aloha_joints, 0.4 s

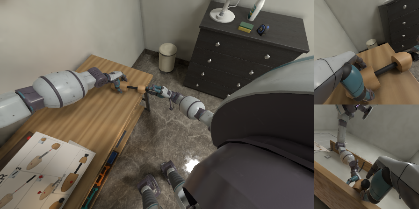R joints 19 24 -15 57 -13 86 33, 579 -232 23, 67 74 1, -13 11 98, 29, tips 21 24 153, 22 92 155, 9 55 93. L joints 86 23 -108 82 57 -28 39, 709 -84 25, -9 -9 -99, -75 66 1, 75, tips 21 -11 153, 30 -105 155, 6 -107 155. Torso joints 533. Base. Camera 128 -32 749, 39 -23 -89, -51 -86 0
[1.499, 0.404, -1.879, 1.428, 0.988, -0.492, 0.689, 0.63, 0.021, -0.011, 0.153, 0.030, -0.105, 0.155, 0.006, -0.107, 0.155, 0.333, 0.420, -0.266, 1.001, -0.231, 1.506, 0.577, 0.24, 0.021, 0.024, 0.153, 0.022, 0.092, 0.155, 0.009, 0.055, 0.093, 0.533, 0.000, 0.000, 0.000]

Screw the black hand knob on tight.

[1.499, 0.404, -1.879, 1.427, 0.989, -0.492, 0.690, 0.51, 0.025, -0.051, 0.146, 0.030, -0.081, 0.152, 0.007, -0.092, 0.152, 0.371, 0.448, -0.279, 0.985, -0.345, 1.570, 0.401, 0.19, 0.021, 0.028, 0.153, 0.023, 0.087, 0.155, 0.009, 0.055, 0.093, 0.533, 0.000, 0.000, 0.000]
